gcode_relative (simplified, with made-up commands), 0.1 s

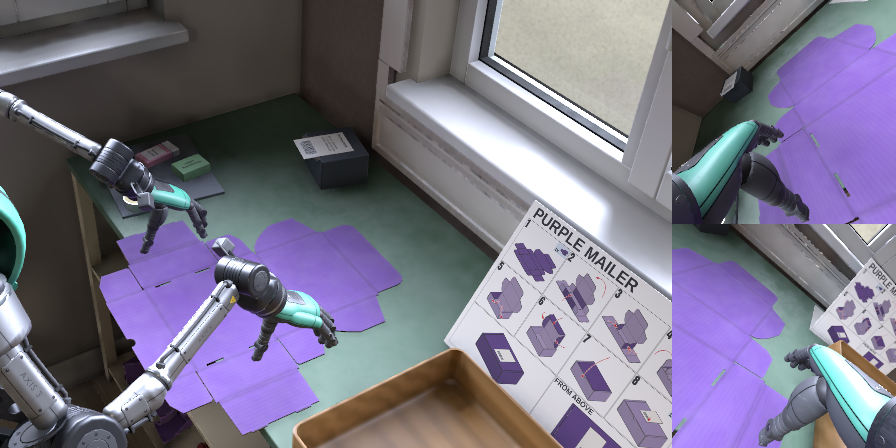R 504 -196 81, -7 1 -100, 100 -3 -7, 96, tips 15 -12 123, 21 106 124, 4 104 126, -13 107 122, -28 104 102. L 467 170 56, -5 -1 -100, -100 1 5, 96, tips 15 12 123, 21 -106 124, 4 -107 125, -13 -107 122, -28 -104 102. Base. Camera -31 -1057 1141, 45 64 -62, 83 -55 5

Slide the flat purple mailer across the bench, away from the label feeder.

T1 G91 G1 X18.9 Y8.6 Z11.1 A1.0 B-0.3 C-1.6 S96.0
T1 M100 (middle) 0.0 1.2 0.7
T2 G91 G1 X-4.4 Y-19.7 Z-0.9 A-0.2 B-0.7 C-0.8 S96.0
